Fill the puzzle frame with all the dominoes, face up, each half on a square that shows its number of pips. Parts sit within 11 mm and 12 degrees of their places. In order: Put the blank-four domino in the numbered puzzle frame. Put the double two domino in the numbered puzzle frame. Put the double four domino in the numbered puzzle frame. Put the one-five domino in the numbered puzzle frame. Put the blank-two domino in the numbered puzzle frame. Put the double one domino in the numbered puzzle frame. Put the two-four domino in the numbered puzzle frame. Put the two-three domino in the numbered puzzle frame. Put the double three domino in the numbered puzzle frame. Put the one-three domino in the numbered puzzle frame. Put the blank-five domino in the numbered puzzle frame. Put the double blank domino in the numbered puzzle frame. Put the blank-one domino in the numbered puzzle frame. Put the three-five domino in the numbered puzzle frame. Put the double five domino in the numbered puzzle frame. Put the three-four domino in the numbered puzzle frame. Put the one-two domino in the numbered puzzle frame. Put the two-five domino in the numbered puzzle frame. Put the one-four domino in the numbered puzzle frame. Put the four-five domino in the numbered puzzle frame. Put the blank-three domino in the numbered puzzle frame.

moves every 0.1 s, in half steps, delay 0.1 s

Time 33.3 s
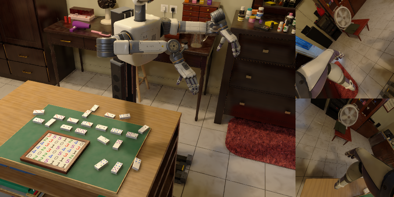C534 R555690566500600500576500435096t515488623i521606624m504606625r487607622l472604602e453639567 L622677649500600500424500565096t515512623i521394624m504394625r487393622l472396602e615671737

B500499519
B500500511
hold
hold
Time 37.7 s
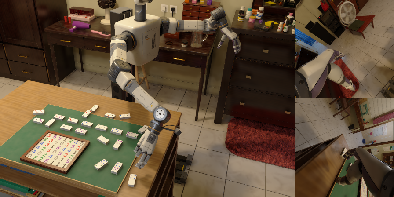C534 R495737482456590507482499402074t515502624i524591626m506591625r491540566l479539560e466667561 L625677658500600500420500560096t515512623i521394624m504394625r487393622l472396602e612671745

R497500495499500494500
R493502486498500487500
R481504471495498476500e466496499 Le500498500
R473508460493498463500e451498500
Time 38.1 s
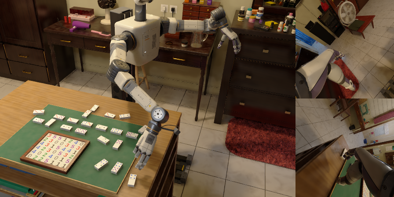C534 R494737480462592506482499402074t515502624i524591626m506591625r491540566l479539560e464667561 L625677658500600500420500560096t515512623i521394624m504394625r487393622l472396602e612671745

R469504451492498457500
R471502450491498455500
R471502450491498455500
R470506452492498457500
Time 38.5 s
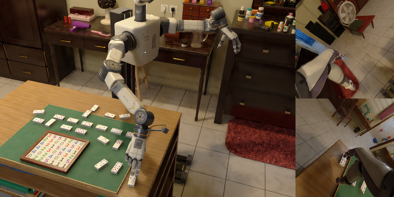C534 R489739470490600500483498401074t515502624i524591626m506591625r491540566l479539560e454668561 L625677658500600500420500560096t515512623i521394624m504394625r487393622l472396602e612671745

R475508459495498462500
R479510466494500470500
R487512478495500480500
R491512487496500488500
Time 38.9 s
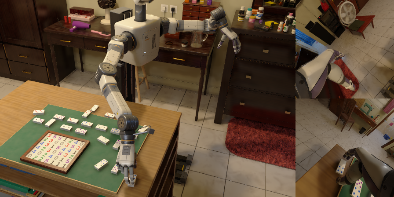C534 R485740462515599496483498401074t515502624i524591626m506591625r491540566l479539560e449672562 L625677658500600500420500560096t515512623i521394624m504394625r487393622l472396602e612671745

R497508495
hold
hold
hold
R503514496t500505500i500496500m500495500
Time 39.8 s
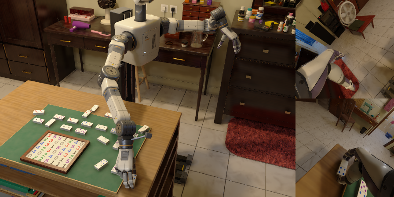C534 R486745460518598495483498402065t515507624i524587626m506586625r491540566l479539560e452677562 L625677658500600500420500560096t515512623i521394624m504394625r487393622l472396602e612671745

Rt500505500i500496500m500495500
Rt499500500i500495500m500499500
R500498500t500499500i500495500
R500482500t500501500i499500500m500499500
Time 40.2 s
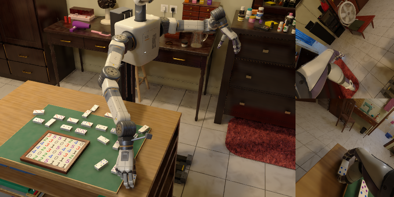C534 R486746460518598495483498402058t515510624i524583626m506582626r491540566l479539560e453677562 L625677658500600500420500560096t515512623i521394624m504394625r487393622l472396602e612671745

R500466500t501508500i499500500m500497500l500501499
R500470500t501513499i500498499m500495499r500500497l500500498
R500486500t501513499i500495500m500494499l501500497
Rt500511499r500500497l501500497
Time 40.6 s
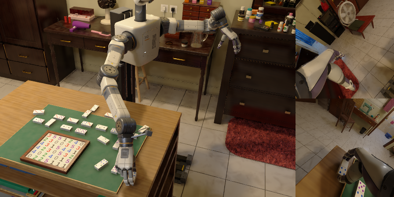C534 R486741460518598495483498402057t515511624i523583625m506582626r491540565l479539559e451675562 L625677658500600500420500561096t515512623i521394624m504394625r487393622l472396602e612671745

Rt500512499i500493500m500492499r500500497
R498496501l500500497
R485472505r499500497
R463450511498502501500
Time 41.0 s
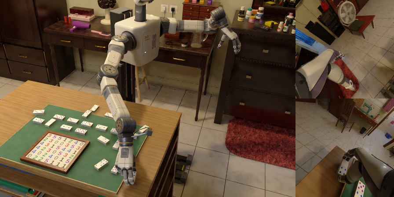C534 R486741460518598495483498402056t515511624i524582626m506582626r491540561l479539555e450675562 L625677658500600500420500560096t515512623i521394624m504394625r487393622l472396602e612671745

R426456521499502503500r500501497l500501498e410464517
R393478533498504505500e392474529
R374494538498506505500e385488539
R372498539498504505500r499501499l500501499
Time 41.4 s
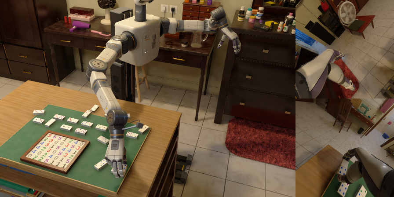C534 R472733464516599493481496402056t515511624i524582626m506582626r490540558l479540553e434669565 L626677658500600500420500561096t515512623i521394624m504394625r487393622l472396602e612671745

R373498540500504504500
R375496540500504504500
R373496540500506504500r500501499l500501499
R374498538500506504500e428510558
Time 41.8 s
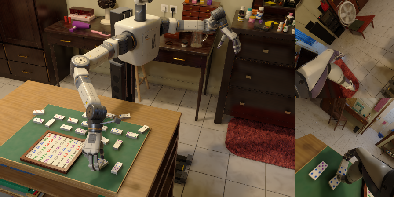C534 R445732472512599492478494403056t515511624i524582626m506582626r490541557l478541552e413668575 L625677658500600500420500561096t515512623i521394624m504394625r487393622l472396602e612671745

R372502539500504504500
R375502537500504504500r500502499
R374502538501504506500
R374500538501504506500e456510551
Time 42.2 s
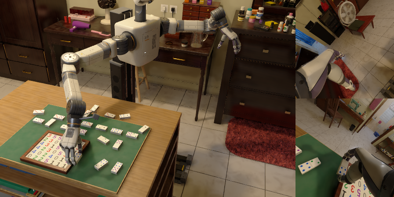C534 R419733480508599491474493404056t515511624i524582626m506582626r490542556l478542551e399670587 L625677658500600500420500560096t515512623i521394624m504394625r487393622l472396602e612671745

R374502538500506504500
R374506538500506504500
R372506539501506506500
R375506537
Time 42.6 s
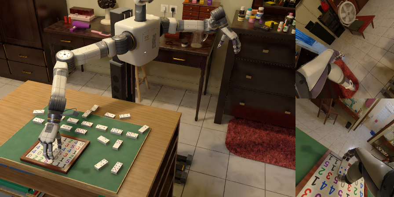C534 R393733488504599491471492405056t515511624i524582626m506582626r490543555l478542551e390671597 L625677658500600500420500560096t515512623i521394624m504394625r487393622l472396602e612671745

R393508533502504504500
R417514525502504504500e492518520
R445516516e496518506
R469514509
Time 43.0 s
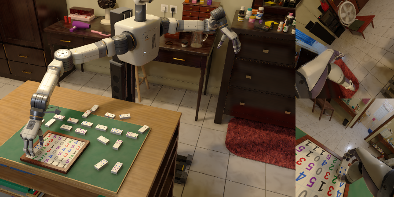C534 R370735495501600492469492405056t515511624i524582626m506582626r490543555l478542551e387673603 L625677658500600500420500560096t515512623i521394624m504394625r487393622l472396602e612671745

R487508504
hold
hold
hold
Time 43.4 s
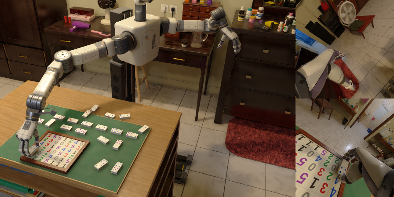C534 R366737496501600492468492405056t515511624i524582626m506582626r490543555l478542551e387675603 L625677658500600500420500560096t515512623i521394624m504394625r487393622l472396602e612671745

R501504497498500501500
R500508496497500499500
R498510496
R496508497
R497506499
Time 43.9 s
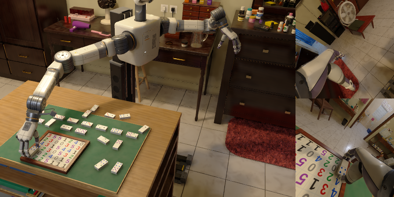C534 R366738496501600491468491406056t515511624i524582626m506582626r490543555l478542551e387676603 L625677658500600500420500560096t515512623i521394624m504394625r487393622l472396602e612671745

R497506499
hold
hold
hold
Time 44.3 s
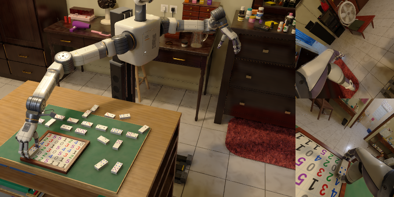C534 R366739496501600491468491406056t515511624i524582626m506581626r490543555l478542551e387676602 L625677658500600500420500560096t515512623i521394624m504394625r487393622l472396602e612671745

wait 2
Rt500506500i500497500m500496499
Rt500499500i500499500m500499500
R500500500t500498500i500502500m500502500
R500498500t500496500i500505500m500504500
R500486500t500495500i500507500m500507500r500499502l500499501
R501474502t500496500i500505500r500496504l501497503
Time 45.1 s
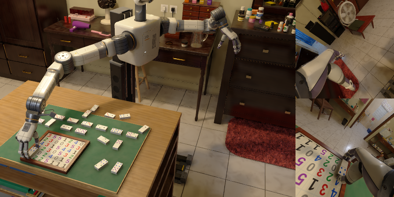C534 R366739496501600491468492406063t515508624i524585626m506585626r490543556l478542551e387676602 L625677658500600500420500560096t515512623i521394624m504394625r487393622l472396602e612671745

R509468513500502500500t500498500i500502500m500503500r500499505l500499504
R519470533503506501500r500499503l500499503
R536478565504512503500t500501500r500501505l500501504
R552488592504518504500t500501500l501499504e461462584
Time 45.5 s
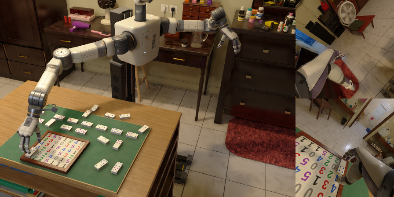C534 R368733500500600492466492406069t515505624i524589626m506589626r490541561l478540555e385673606 L625677658500600500420500560096t515512623i521394624m504394625r487393622l472396602e612671745

R565492609507526505500l501499504e466468586
R570492615507532505500r500500502e475478575
R570496615506536504500
R570500615508540503500r500499501
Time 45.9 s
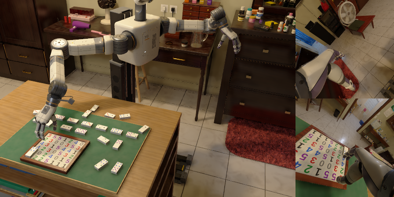C534 R381731523494600495449493415069t515505624i524589626m506589626r490541565l479539559e378666623 L625677658500600500420500561096t515512623i521394624m504394625r487393622l472396602e612671745

R571500617511546504500r500499501
R571500617511552504500e496494515
R571502617511558504500e500502496
R569504618510562502500e505508479
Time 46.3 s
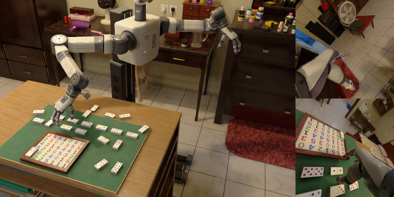C534 R396731547492600502423495436069t515505624i524589626m506589626r490540566l479539560e376663631 L625678658500600500420500560096t515512623i521394624m504394625r487393622l472396602e612671745

R568504616512566501500e511484459
R569506618512570501500e516456443
R568506616513574500500e525444432
R569510618513580500500e525456434
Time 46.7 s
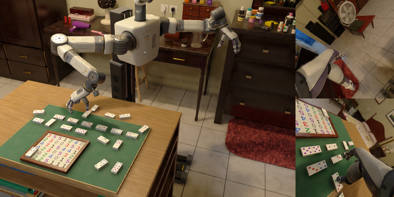C534 R410731571494599510402496478069t515505624i524589626m506589626r490540566l479539560e378660625 L625677658500600500420500560096t515512623i521394624m504394625r487393622l472396602e612671745

R560526604513574498500e524486444
R548542583511562499500e515516457
R532544556508544498500
R517534530505526497500e500536491
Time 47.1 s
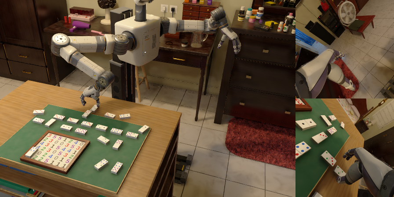C534 R421737591501599517403496526069t515505624i524589626m506589626r490540566l479539560e382655614 L626678658500600500420500560096t515512623i521394624m504394625r487393622l472396602e612671745

R511526517504514498500e488566512
R506514508e488560517
R504506503502502499500e495528507
Re498502501
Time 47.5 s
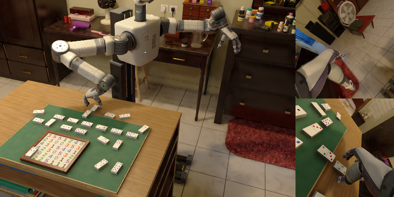C534 R423741594503598518406497534069t515505624i524589626m506589626r490540566l479539560e381666614 L625677658500600500420500560096t515512623i521394624m504394625r487393622l472396602e612671745

hold
hold
Rt500505500i500496500m500495500
R500504500499502498500
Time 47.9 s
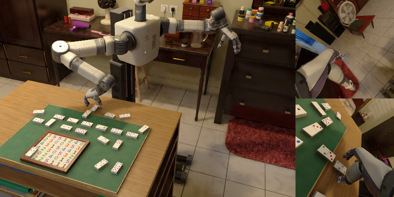C534 R423741594504598519406497534068t515505624i524589626m506589626r490540566l479539560e381666614 L625677658500600500420500560096t515512623i521394624m504394625r487393622l472396602e612671745

R501516502t500505500i500496500m500495500e498524505 Le499500498
R502526504500500500500t500504500i500496500m500495500e499544507
R502524504t500504500i500496500m500495500e500536504
R499514503t500504500i500495500m500494500e500520504
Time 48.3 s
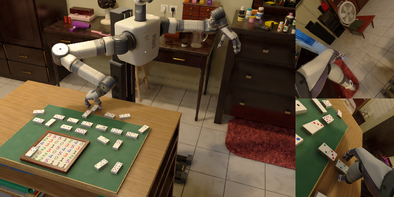C534 R424745595504598519406497535056t515512624i524583626m506582626r490540566l479539560e380670615 L625678658500600500420500560096t515512623i521394624m504394625r487393622l472396602e612671745

Rt500504500i500495500m500494500
R501502502t500504500i500495500m500494500
Rt500504500i500495500m500494500
Rt500504500i500494500m500494500
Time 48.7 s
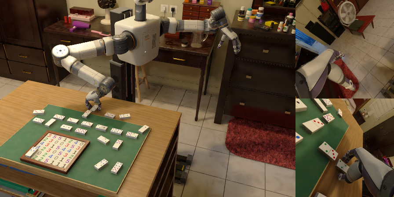C534 R424746595504598519406497535045t515516624i524577626m506574626r490540566l479539560e380673616 L625677658500600500420500561096t515512623i521394624m504394625r487393622l472396602e612671745

Rt500504500i500494500m500494500
Rt500504500i500493500m500494500
Rt500504500i500493500m500494500
Rt500505500i500493499m500494499
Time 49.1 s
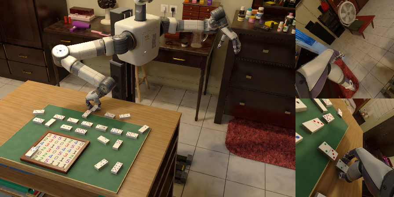C534 R423746595504598519406497535033t515521624i524571626m506566626r490540566l479539560e380673616 L625677658500600500420500560096t515512623i521394624m504394625r487393622l472396602e612671745

Rt500505500i500492499m500494499
Rt499500500i500493500m500499500
hold
R500498500t500506499i499500500m500497499
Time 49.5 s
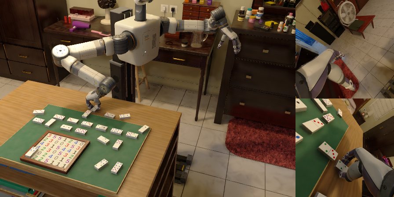C534 R424746595504598519406497535027t515522625i524564626m506563626r490540566l479539560e380673616 L625677658500600500420500560096t515512623i521394624m504394625r487393622l472396602e612671745

R500490500t501512498i499499499m500495498r500500498l500501498
R500476500t502515497i499497498m500493497r500500497l501500497e500482500
R500462500t501513497i499495498r500500497l501500497e498470501
R500456500t501513497i499493498m499492497r500500497l501501497e496466502
